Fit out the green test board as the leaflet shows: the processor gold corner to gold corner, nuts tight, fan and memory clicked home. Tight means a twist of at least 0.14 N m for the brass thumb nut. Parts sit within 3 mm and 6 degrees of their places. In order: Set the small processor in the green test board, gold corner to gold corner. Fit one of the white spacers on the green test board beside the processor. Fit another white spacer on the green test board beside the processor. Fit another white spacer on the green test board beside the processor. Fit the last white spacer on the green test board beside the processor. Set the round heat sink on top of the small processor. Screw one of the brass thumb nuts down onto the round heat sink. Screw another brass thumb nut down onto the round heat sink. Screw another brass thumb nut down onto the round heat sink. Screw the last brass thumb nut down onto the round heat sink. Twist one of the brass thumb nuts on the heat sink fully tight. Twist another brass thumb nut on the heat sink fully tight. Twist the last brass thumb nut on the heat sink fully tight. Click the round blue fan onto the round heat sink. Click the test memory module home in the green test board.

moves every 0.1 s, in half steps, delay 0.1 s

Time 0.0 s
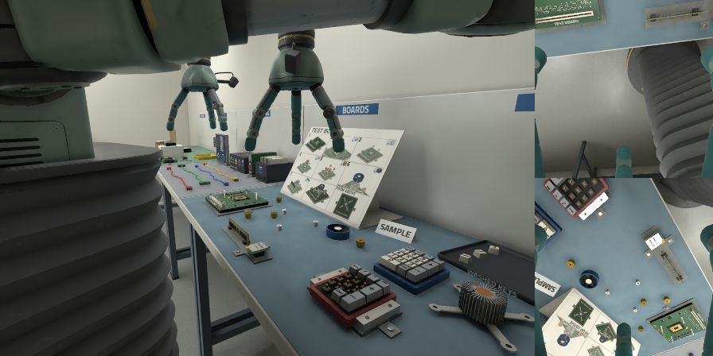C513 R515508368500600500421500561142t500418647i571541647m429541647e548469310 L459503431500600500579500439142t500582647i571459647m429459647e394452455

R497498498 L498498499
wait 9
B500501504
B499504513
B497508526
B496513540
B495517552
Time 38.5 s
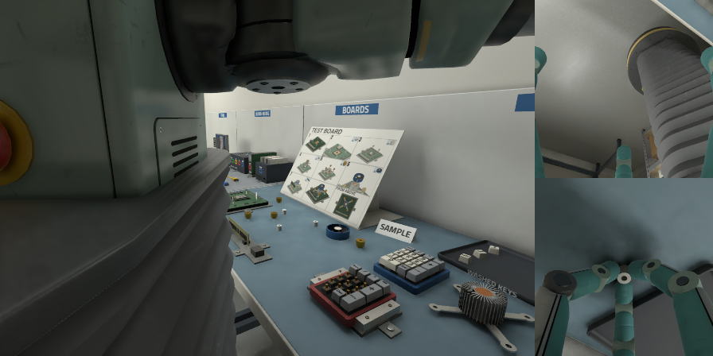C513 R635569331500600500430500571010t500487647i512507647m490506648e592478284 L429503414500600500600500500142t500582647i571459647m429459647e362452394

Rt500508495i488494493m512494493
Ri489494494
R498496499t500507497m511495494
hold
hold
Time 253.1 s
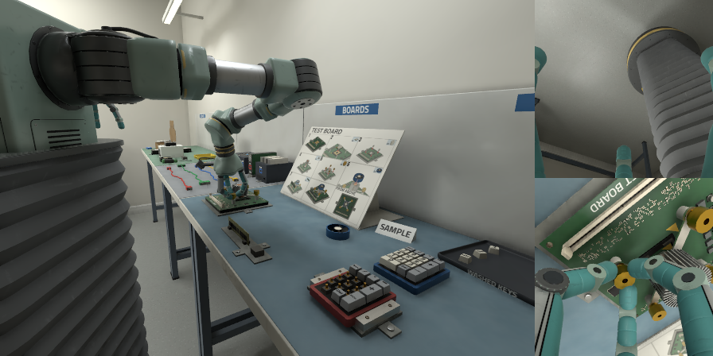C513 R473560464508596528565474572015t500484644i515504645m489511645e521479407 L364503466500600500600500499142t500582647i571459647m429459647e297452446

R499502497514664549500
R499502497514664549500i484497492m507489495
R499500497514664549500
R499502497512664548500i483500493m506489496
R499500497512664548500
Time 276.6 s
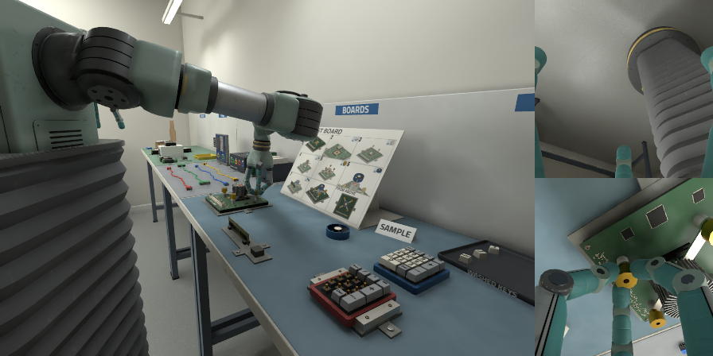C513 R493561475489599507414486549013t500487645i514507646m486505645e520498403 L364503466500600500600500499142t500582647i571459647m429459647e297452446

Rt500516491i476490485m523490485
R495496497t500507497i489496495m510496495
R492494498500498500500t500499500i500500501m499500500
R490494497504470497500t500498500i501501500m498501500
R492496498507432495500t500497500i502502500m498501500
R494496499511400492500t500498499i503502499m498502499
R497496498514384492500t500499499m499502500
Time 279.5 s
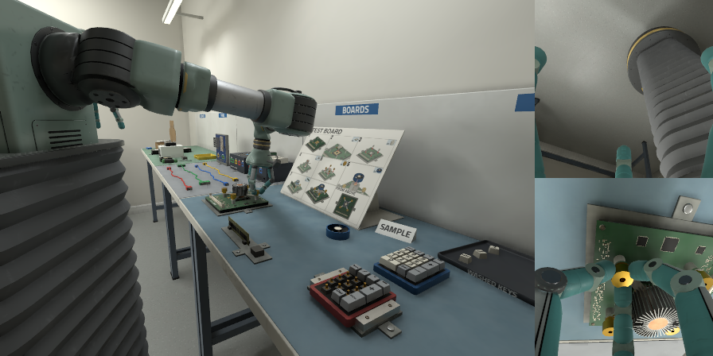C513 R492561475486599498402486484014t500483645i512506646m488506646e518496408 L364503466500600500600500499142t500582647i571459647m429459647e297452446

R500498496500536500500
R500498496500538500500
R500498496500536500500
R500498496500536500500t500516491i472488480
R498498495500534500500
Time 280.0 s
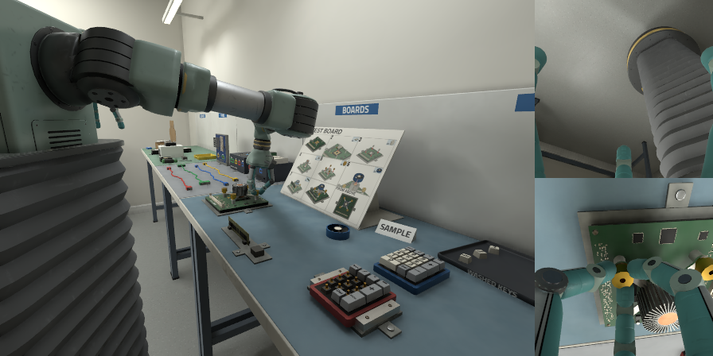C513 R492561475486599501401486506014t500484645i513505646m489508646e519497406 L364503466500600500600500499142t500582647i571459647m429459647e297452446

R498498495500534500500i471490480m525481479
R498498495500534500500i470492481
R498498495500534500500
R497498494500534500500t500515492i470493481m524479479
R497498494500534500500
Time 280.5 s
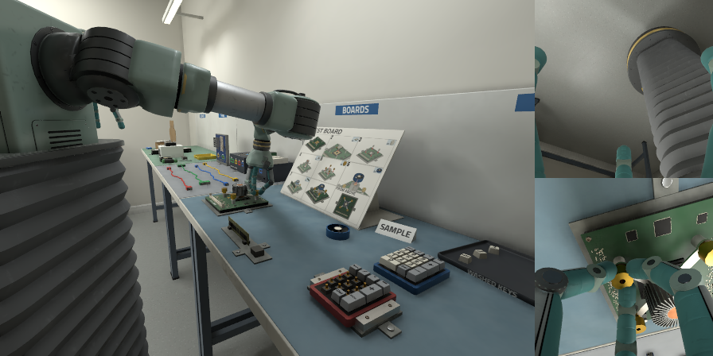C513 R492561475487599504405486527013t500484644i513504645m490510646e520498404 L364503466500600500600500499142t500582647i571459647m429459647e297452446

R497498494500534500500
R498498492500528500500m523477480
R498498492500522500500
R498498492500518500500i474489482m521476480
R497498494497514501500
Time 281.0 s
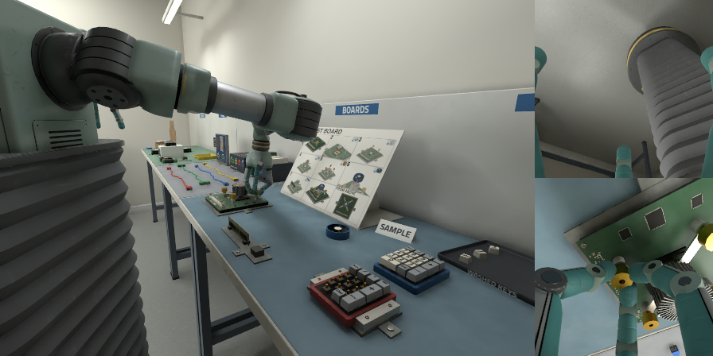C513 R492561475488599507412486545013t500483644i510507645m491510646e520499403 L364503466500600500600500499142t500582647i571459647m429459647e297452446

R497496496500498500500i474490482m521475479
hold
R499496497t500517491m520474479
hold
hold
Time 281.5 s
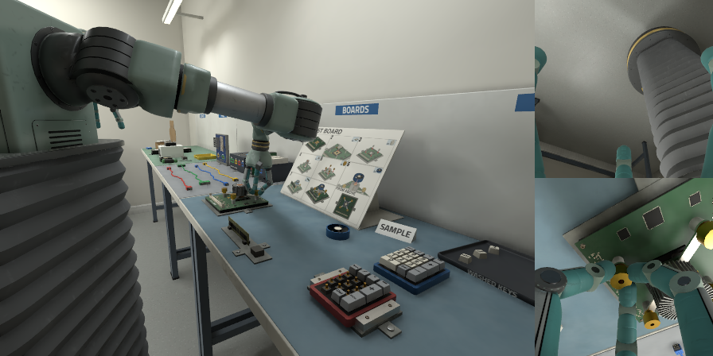C513 R492561475488599507412486546013t500482645i510506645m491510646e520499403 L364503466500600500600500499142t500582647i571459647m429459647e297452446

R502496497t500512494i482493489m516480486
Rt500504498i494498497m505494497
R504496497t500499500i501500500m499500500
R506494497t500498500i501501500m498501500
Rt500498500i501501499
R504490497m499499499
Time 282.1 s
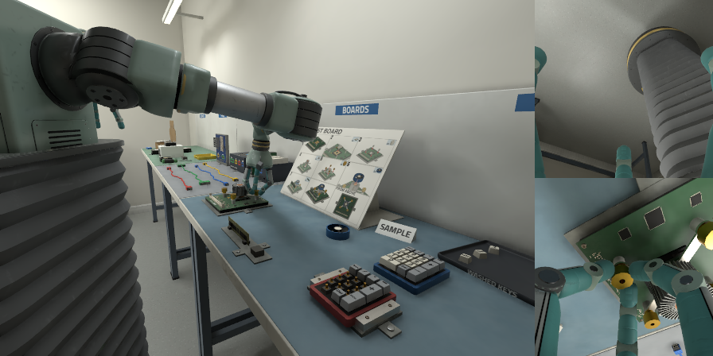C513 R492561475488599507412486545017t500481645i513507646m489512647e520499403 L364503466500600500600500499142t500582647i571459647m429459647e297452446

R501482498t500501500
R499474497t500503500m500498499
R498464499t500503500i498499499
R497458501501494498500i497499499m501498499
R493456505500468496500t500500501i503502500m496501500
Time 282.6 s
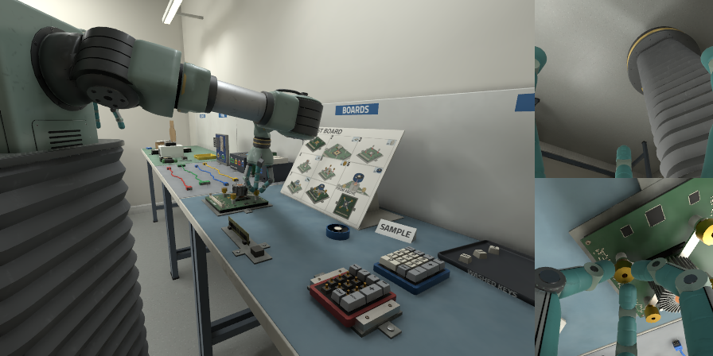C513 R493558475488599507412486546018t500482645i513508645m487512646e521497403 L364503466500600500600500499142t500582647i571459647m429459647e297452446

R489458512502436492500t500498501i505502501m495500500
R484464521501410489500t500497502m495500501
R480472528500396488500t500497501i503501501m497499501
R477482533499390490500i502501501
R475488537498388492500m499500500
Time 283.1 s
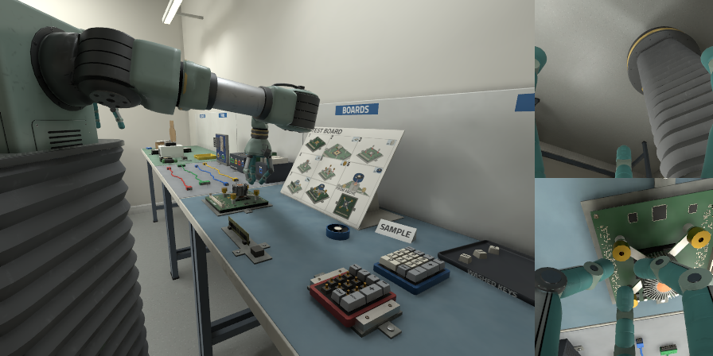C513 R491551477490599504401490510024t500480646i517510646m483511646e519493408 L364503466500600500600500499142t500582647i571459647m429459647e297452446

R475494537498386492500t500499500
R474494538497386494500
R474496538496386495500
R474496538495386497500
R476498539494386499500
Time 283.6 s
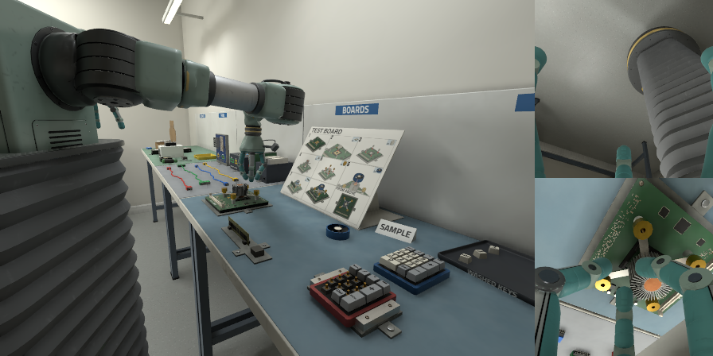C513 R487550485495600496420494441026t500479646i518511646m482511647e512489419 L364503466500600500600500499142t500582647i571459647m429459647e297452446

R477500537493386501500
R478506536492386502500
R478514531491388504500
R482524524493402505500
R487530516493422505500
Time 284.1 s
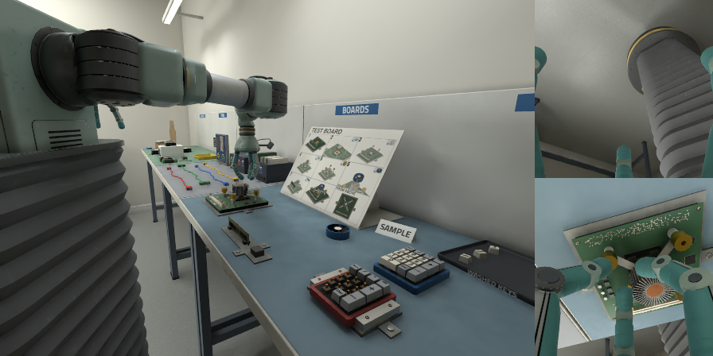C513 R483551492500599489481489402027t500479646i518511646m482511647e503486430 L364503466500600500600500499142t500582647i571459647m429459647e297452446

R492534510496450503500
R496534503
R498530499
R499522497
R497516496
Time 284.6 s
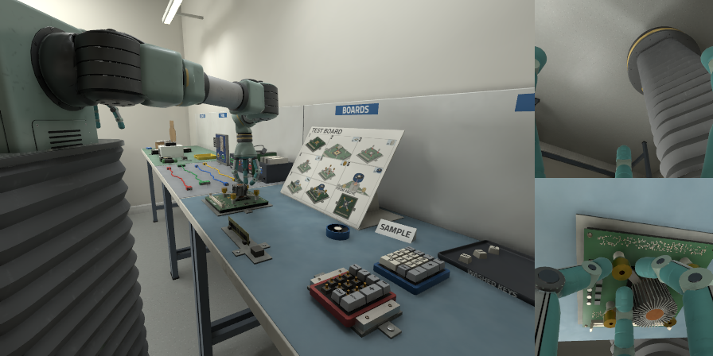C513 R482558494502599486516486402027t500479646i518511646m482511647e498487434 L364503466500600500600500499142t500582647i571459647m429459647e297452446

R497508498
hold
hold
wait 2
Rt500505500i496498500m504497500
hold
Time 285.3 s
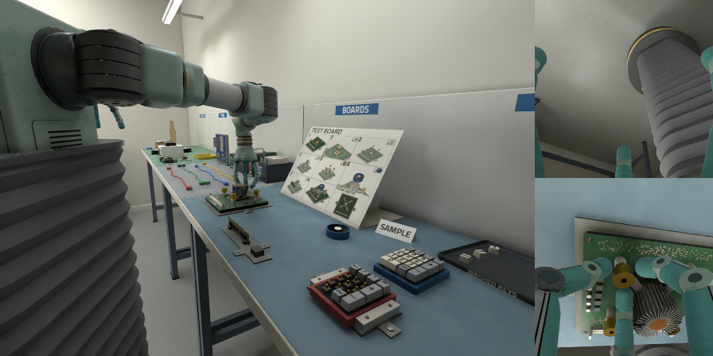C513 R482560494502599486516486402027t500479646i518511646m482511647e498489434 L364503466500600500600500499142t500582647i571459647m429459647e297452446

Ri496498500m504497500
Rt500500501i496497500m504497500
Rt500499500i496497500m501500500
Rt500501499i499499499m502499499
R499498497t500510496i489494494m511493494
Rt500517492i481490488m520489488
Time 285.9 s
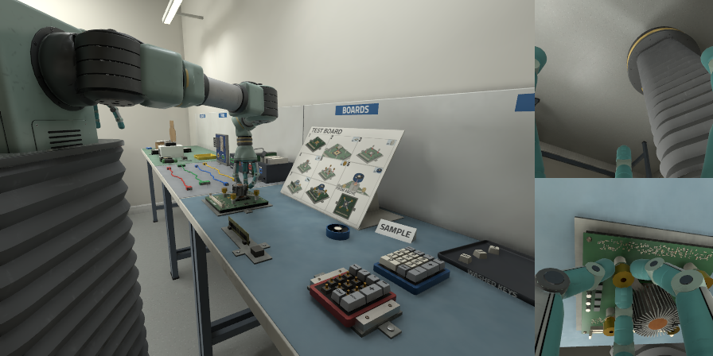C513 R482560494502599486516486402018t500482647i514508647m485508647e498489434 L364503466500600500600500499142t500582647i571459647m429459647e297452446

R499498497500506500500i481489488m521489487
R497500496500518500500
R497500496500528500500
R499500497500536500500m520488487
R499500497500538500500i481491488
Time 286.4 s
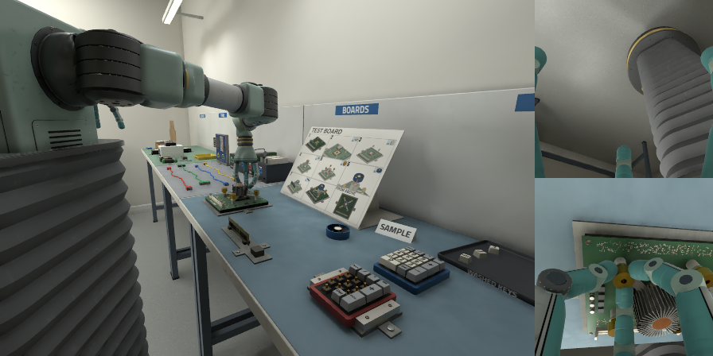C513 R482561494501599486507486401014t500485646i513506646m487509646e498489434 L364503466500600500600500499142t500582647i571459647m429459647e297452446

R500500496500536500500t500515492i479491487m520487486
R502498497500534500500t500517491i476491485m522485484
R502498497500534500500t500519490i474490483m524483482
R502498497500534500500t500520489i472490482m525481481
R500498496500534500500i472491482
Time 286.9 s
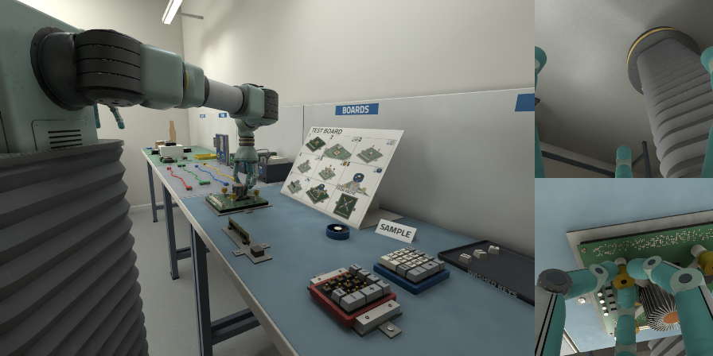C513 R482561494498599486485486402013t500485645i513504645m489510646e498490434 L364503466500600500600500499142t500582647i571459647m429459647e297452446

R501498494500534500500i472492482m524479480
R501498494500534500500
R501498494500530500500i471495482m523478480
R501498494500524500500
R501498494500518500500i471497483m522476480
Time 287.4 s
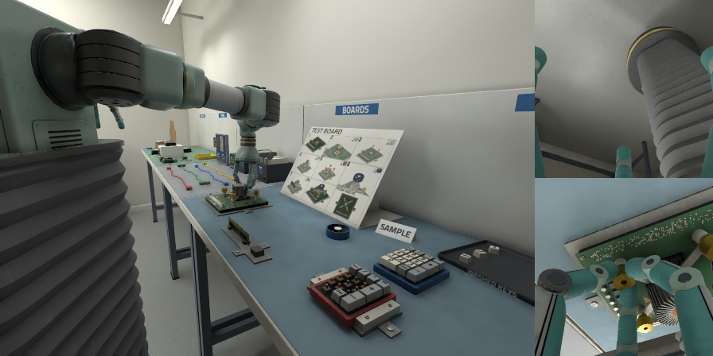C513 R482561494495599487465486407013t500486645i513502645m490512646e499491433 L364503466500600500600500499142t500582647i571459647m429459647e297452446

R500498496498514499500
R500498496498514499500i470498483m521475480
R500498496498512499500
R501498494500512500500i470499483m521474480
R501498494500512500500
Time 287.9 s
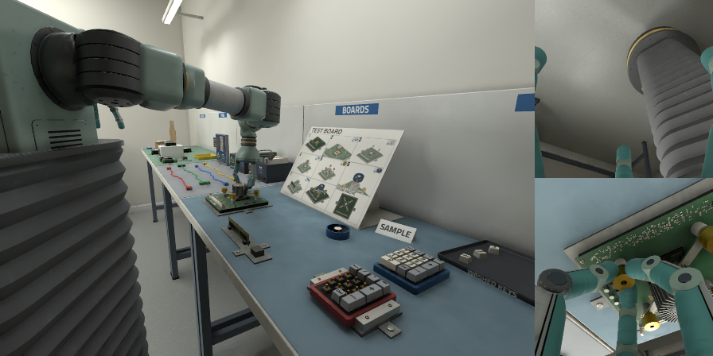C513 R482561494494599488456486411013t500485645i513503645m489512646e499492432 L364503466500600500600500499142t500582647i571459647m429459647e297452446

R501498494500512500500t501519489i470500483m520473480
R499496497500498500500
hold
hold
Rt501520489i471499483m521473479
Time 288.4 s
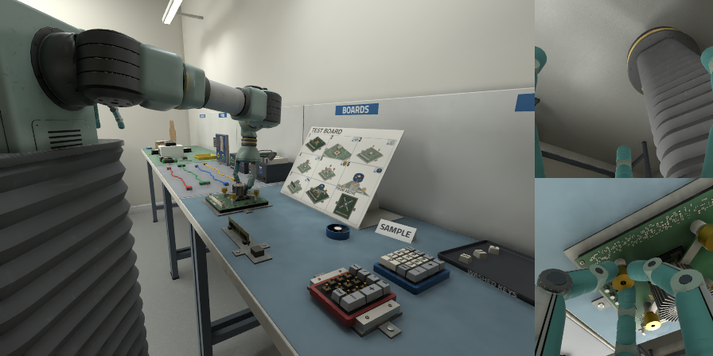C513 R482561494493599488455486412013t500485646i512505645m488511646e500492432 L364503466500600500600500499142t500582647i571459647m429459647e297452446

hold
Rt501514493i484494491m516482487
R498496499t500503499i500493499m504496498
Rt500499500i513494505m498501501
R498496499t500499499i514495504m497502500
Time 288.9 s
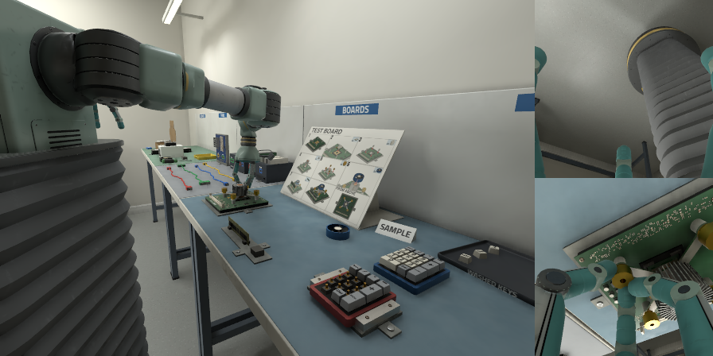C513 R482561494493599488456486411015t500483646i500514642m489510646e500492432 L364503466500600500600500499142t500582647i571459647m429459647e297452446

R498496499t500498499i512496503m496502500
R497488501i507497501m497502500
R496476500i505497500m497501500
R493456496501498498500i504498500
R483442489503498495500t500499500i503499500m498499500
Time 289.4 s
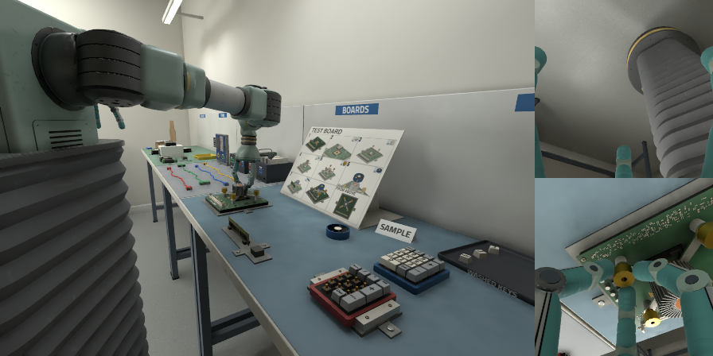C513 R482559494494599488456486412022t500481646i515509645m484513646e500491432 L364503466500600500600500499142t500582647i571459647m429459647e297452446

R459440475509494489500t500499501i502501501m498499500
R433450460514490483500t500498501i502502501m498499500
R411468446517486477500m499499500
R403490444518486476500
R412518449515488477500
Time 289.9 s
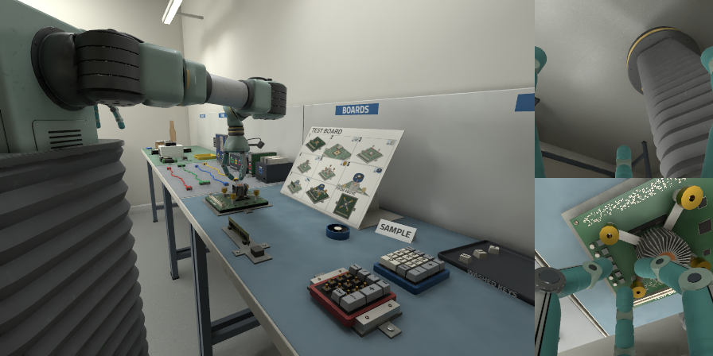C513 R473550489503600495460496409026t500479646i518510646m482511646e503487430 L364503466500600500600500499142t500582647i571459647m429459647e297452446

R431540459513490480500
R456550473
R477548485504496493500
R490538492
R495524497
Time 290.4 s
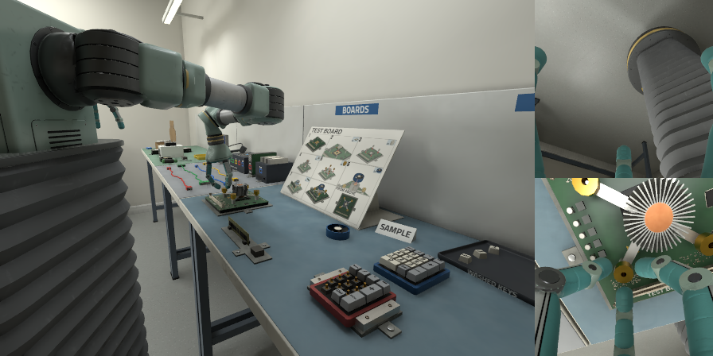C513 R462558483514599502465507407026t500479647i518510646m482511646e502490430 L364503466500600500600500499142t500582647i571459647m429459647e297452446

hold
hold
hold
R499498497
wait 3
Rt500502500i499500500m501499500
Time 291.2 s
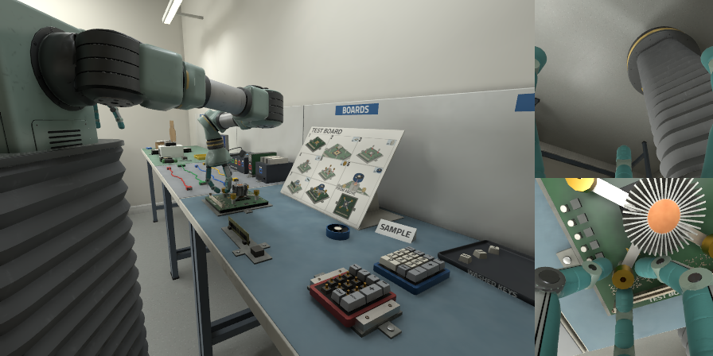C513 R462561483514599502465507407026t500479647i518510646m482511646e501492431 L364503466500600500600500499142t500582647i571459647m429459647e297452446

Rt500505500i496498500m504497500
hold
Rt500505500i496498500m504497500
Rt500500499i496498500m504497500
Rt500499500i496498500m500499500
Rt500507497i494496497m507496496
Rt500516493i485491490m517490490
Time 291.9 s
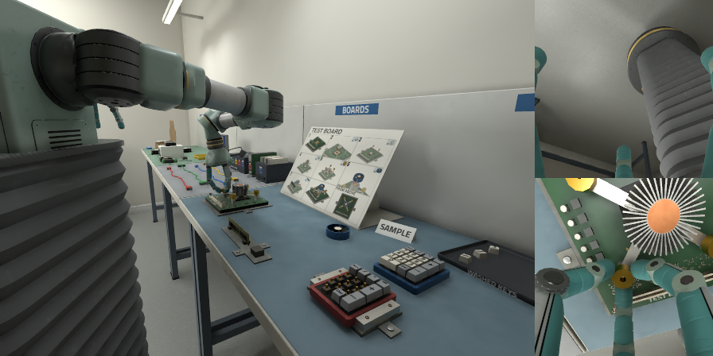C513 R462561483514599502465507407017t500482647i513508647m485508647e501492431 L364503466500600500600500499142t500582647i571459647m429459647e297452446

Rt500519491i482489487m520489487
R498498499500508500500t500517492
R499498497500520500500
R499498497500530500500i482489488m518490489
R500498496500536500500m518489489
R502498497501538498500i480489488
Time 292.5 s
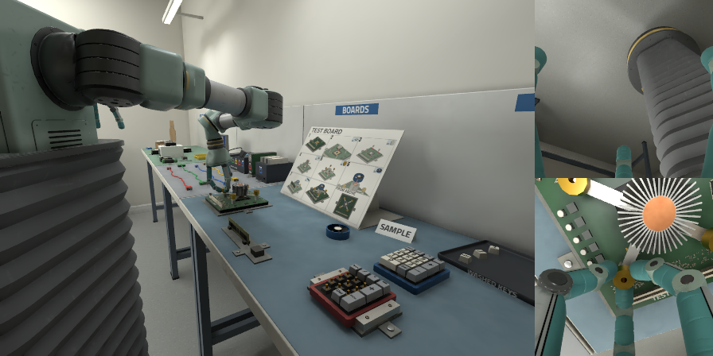C513 R462561483514599501456507410014t500485646i513507646m487508646e501492431 L364503466500600500600500499142t500582647i571459647m429459647e297452446

R502498497501536498500t500518490i477489485m521486486
R500496496500536500500t500521489i475488483m523484484
R500496496500534500500t500522487i473488481m524482482
R500496496500534500500t500521488
R500496496500534500500i473490482
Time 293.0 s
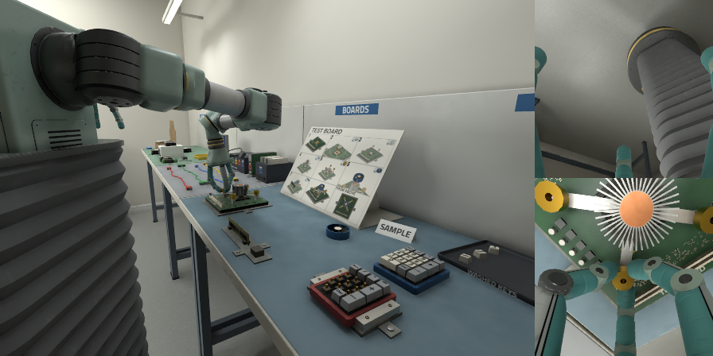C513 R462561483514599498437507423013t500485646i513504645m488510646e500494431 L364503466500600500600500499142t500582647i571459647m429459647e297452446

R500496496500534500500m523480482
R500496496500534500500
R500496496500534500500i473493483m522479482
R500496496500534500500
R500496496498534499500i472495483m521477482
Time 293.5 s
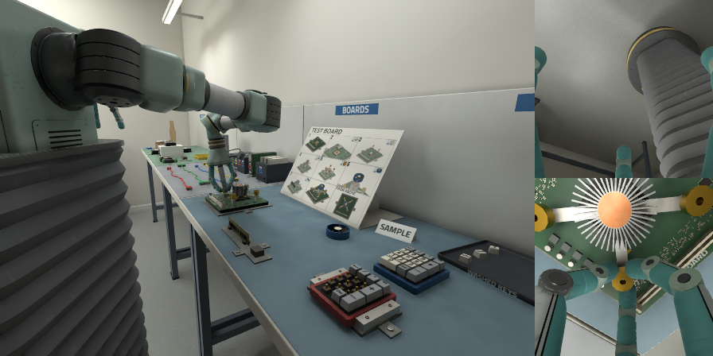C513 R462561483513599495421507439013t500485646i513503645m489511646e500495431 L364503466500600500600500499142t500582647i571459647m429459647e297452446

R500496496499534497500
R500496496499528497500
R500496496501522498500i472497483m520475482
R500496496500518500500
R500496496500514500500
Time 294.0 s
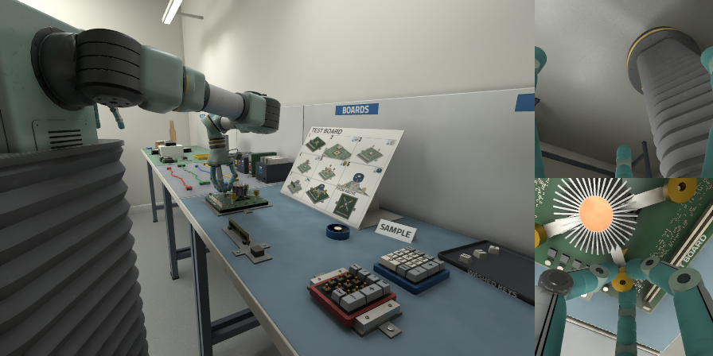C513 R462561483512599492411507454013t500485646i512503645m488511646e499496432 L364503466500600500600500499142t500582647i571459647m429459647e297452446

R500496496500514500500i471498483m520474481
R500496496498512499500
R500496496498512499500i471499483m520473481
R500496496498512499500
R500496496501512498500i472499483m520472480
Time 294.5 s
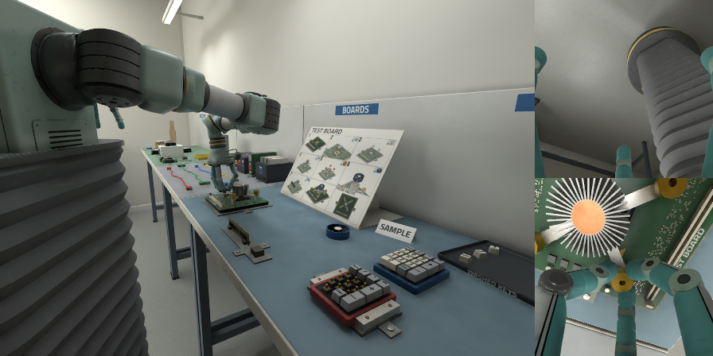C513 R462561483511599491408507461013t500485646i512503645m488511646e499496432 L364503466500600500600500499142t500582647i571459647m429459647e297452446

R500496496501512498500
R500496496501512498500t501521488i472500483m520472480
R499496497500498500500
hold
Rt501521488i472501484m520472480
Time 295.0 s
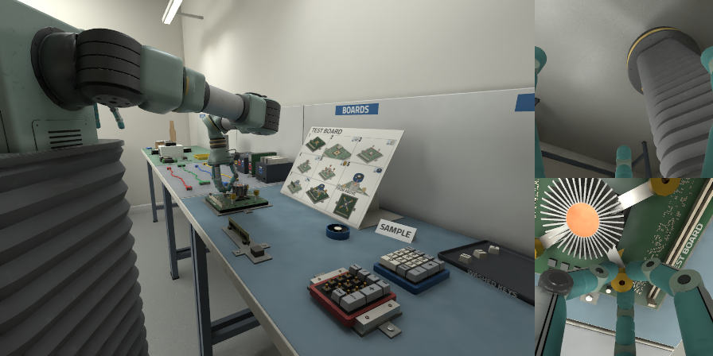C513 R462561483510599491406507465013t500485646i511504645m487510646e499497432 L364503466500600500600500499142t500582647i571459647m429459647e297452446

hold
hold
R498496499t500513494i483497491m516484489
R497496501t500502499i497500499m503497499
R496496503t500499500i501500500m499500500
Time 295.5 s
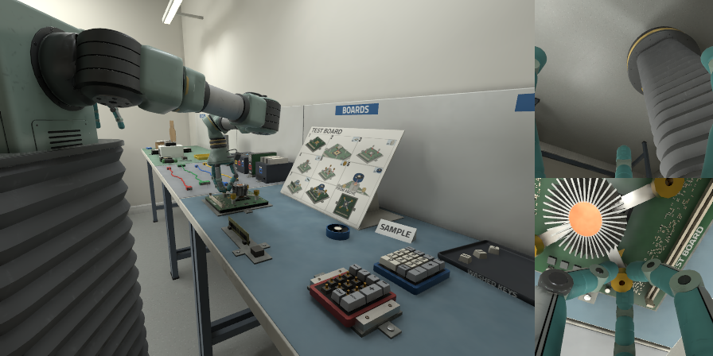C513 R462561483510599491407507463014t500485646i511505645m486510646e499497432 L364503466500600500600500499142t500582647i571459647m429459647e297452446

R496494503t500498500i502502500m498501500
R496488503t500497500i502503500m497501500
R496478500t500497500m497501500
R497460496502498501500i501502499m498500500
R501444489503494502500i500501499
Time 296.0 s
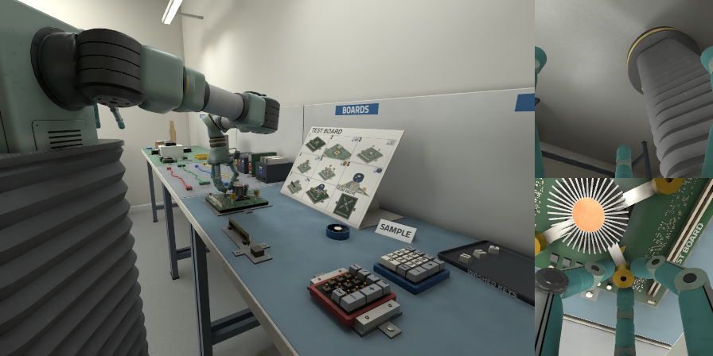C513 R462559483511599491407507464022t500481647i516507646m483512647e498496432 L364503466500600500600500499142t500582647i571459647m429459647e297452446

R518440464510484508500i501501500
R532448438517472511500t500499500i502502501
R549466413523462515500i502502501
R555486400526458515500t500499500i502502501m499499500
R549512408524460514500t500499500
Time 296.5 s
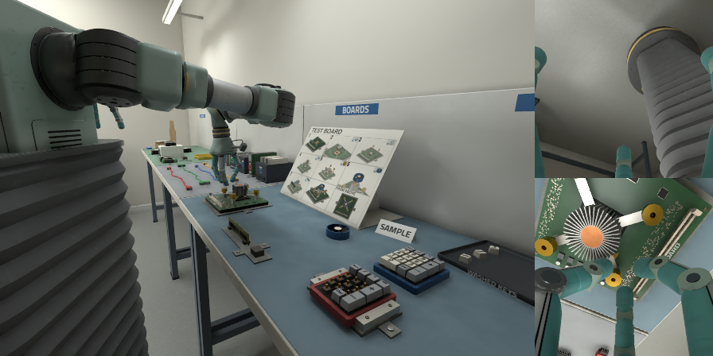C513 R467551475505600501413505451025t500480647i517509646m482511647e508492424 L364503466500600500600500499142t500582647i571459647m429459647e297452446

R537536425522466510500
R523548451515478506500i501501500
R510550474509488505500
R502538488
R500526496
